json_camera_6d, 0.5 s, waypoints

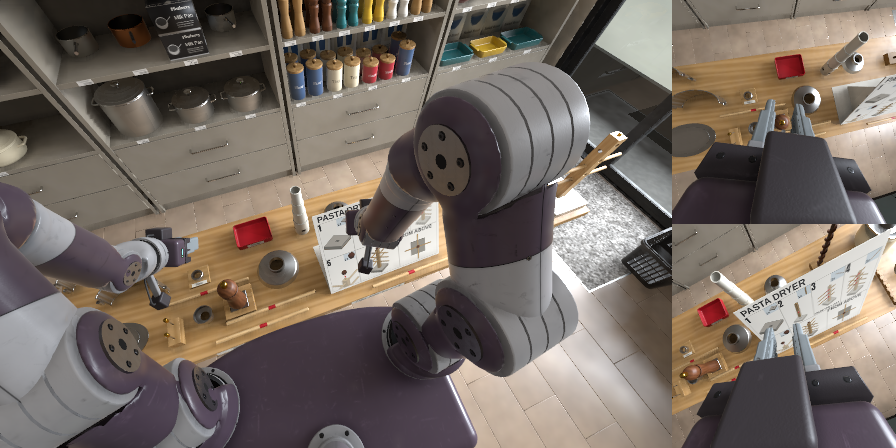R 65 -15 698, -3 -9 100, 100 -6 3, 26. L -339 45 660, -1 -9 100, 100 0 1, 26. Base. Camera 969, 0 -53 -85
{"right": {"position": [0.065, -0.015, 0.698], "rotation": [-0.056, -0.994, -0.094, 0.998, -0.059, 0.029], "gripper": 0.026}, "left": {"position": [-0.339, 0.045, 0.660], "rotation": [-0.003, -0.996, -0.094, 1.000, -0.004, 0.006], "gripper": 0.026}, "base": [0.000, 0.000, 0.000]}

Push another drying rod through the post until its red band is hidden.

{"right": {"position": [0.066, -0.015, 0.698], "rotation": [-0.055, -0.994, -0.094, 0.998, -0.058, 0.031], "gripper": 0.026}, "left": {"position": [-0.338, 0.044, 0.660], "rotation": [-0.002, -0.996, -0.093, 1.000, -0.003, 0.008], "gripper": 0.026}, "base": [-0.022, 0.065, 0.055]}
